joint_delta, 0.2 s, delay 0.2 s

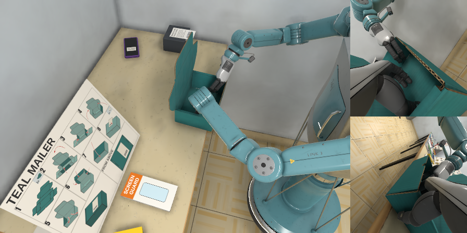R joints 41 39 -39 103 61 -60 -55, 534 -159 804, 42 -4 -91, 11 99 0, 23, tips 17 31 125, 21 69 125, 5 68 126. L joints 62 11 -54 68 70 -63 -63, 574 -14 799, 26 -5 -96, 10 99 -3, 47, tips 16 -17 124, 21 -79 125, 4 -80 125. Torso joints 249. Base. Camera 491 672 1630, 15 -60 -79, -97 -25 0

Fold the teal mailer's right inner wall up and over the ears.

R500501501498501499499485t499504499i500502500m500498499 L493501502491506505488507t504506500i500500500m500500500 B500500500
